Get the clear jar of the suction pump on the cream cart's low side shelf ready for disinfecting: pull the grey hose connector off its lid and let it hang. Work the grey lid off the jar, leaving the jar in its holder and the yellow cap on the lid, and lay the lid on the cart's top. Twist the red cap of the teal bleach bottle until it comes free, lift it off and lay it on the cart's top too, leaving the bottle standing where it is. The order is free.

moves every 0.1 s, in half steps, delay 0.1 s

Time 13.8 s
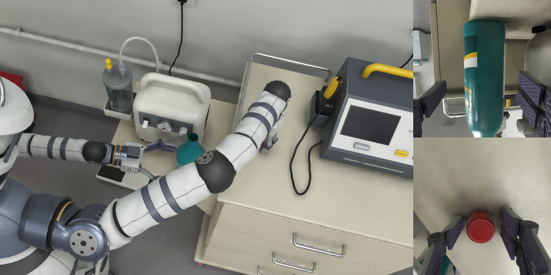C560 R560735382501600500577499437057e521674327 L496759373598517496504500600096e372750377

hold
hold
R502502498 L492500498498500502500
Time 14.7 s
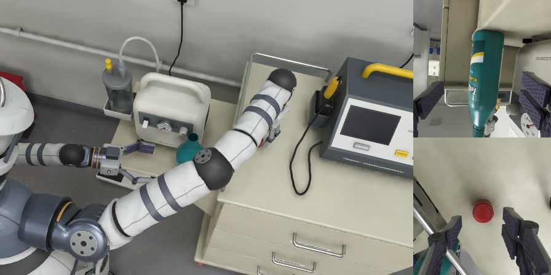C560 R557719382496600500574503433058e518672329 L476756371598520502495512599103e354759372

R417456522504538534500 L422454546498488502500
R401474529504546542500 L425448559502490502500
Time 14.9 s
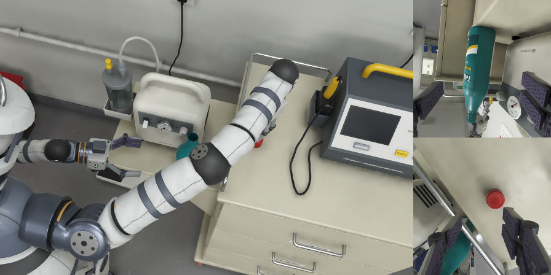C560 R547713385482598505560515422055e517670330 L466750377597521508489513599103e347758374

R392478533506552550496 L427444565504490502503
R388480535506556552500 L429442567504490504500
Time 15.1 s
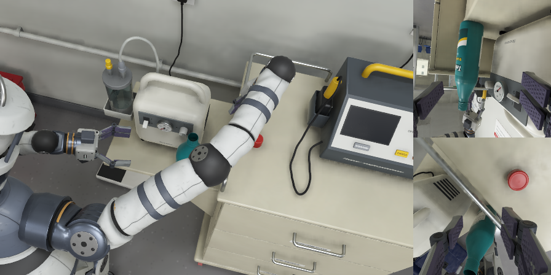C560 R538711388470595510546523414052e518669327 L460745383597522511487512598106e340754377

R390478533506554550500 L429442567504488504500
R390476533506554550500 L431442569506488502500
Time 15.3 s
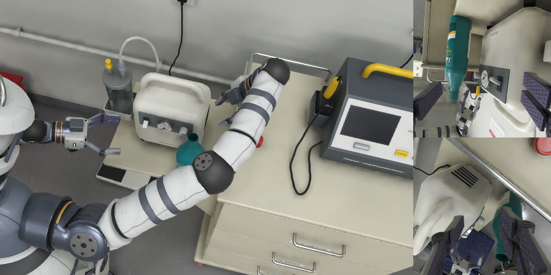C560 R524708392455587521518532407052e520669322 L451737391596524516481510598106e333748381

R392474533506552548495e525518439 L435444569506488502504
R392474535504552548500e529538441 L442442577508488500500
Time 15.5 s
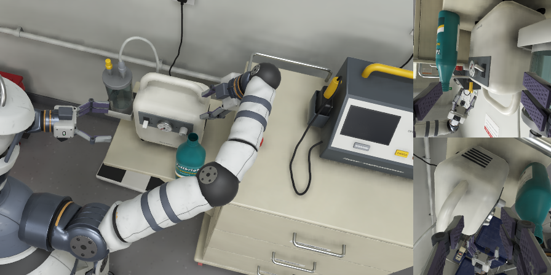C560 R515706395448580530500535406047e522670315 L445733397595524520478508597111e327742383

R394476535504552548500e530552449 L454444582508488498500
R394480535504554548500e528558453 L466448587510490494503
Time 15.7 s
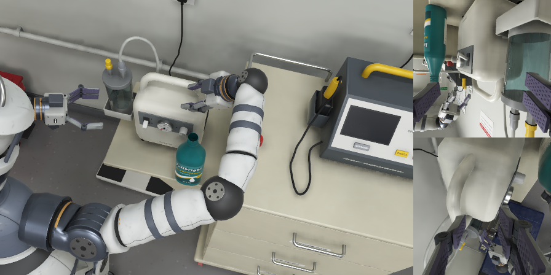C560 R502703400442568544471534410047e525675310 L439726407594522525473505596113e323736385

R394486535502556548496e522554463 L476454581512490495504
R394494535500558548500e517550473 L485464561510492494500
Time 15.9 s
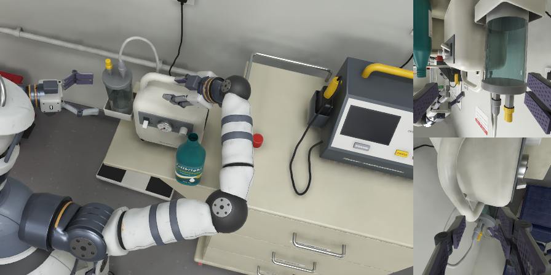C560 R491702404442559556449528419043e527680306 L437721415594519529470501595114e321732386

R394502533498558548500e511536486 L492480540506494496500
R403500530498554544500e506518498 L497490520
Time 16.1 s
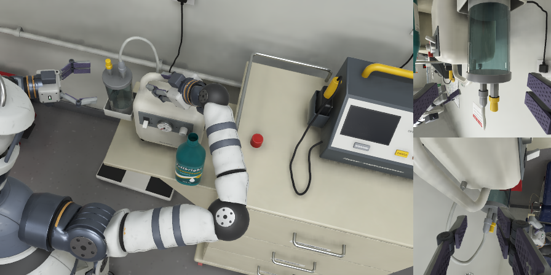C560 R483702407446553565433520428043e528684305 L437720418594518530469500595114e320731387

R413500526498546540497e499498512 L498496506
R429502519499534532500e497490518
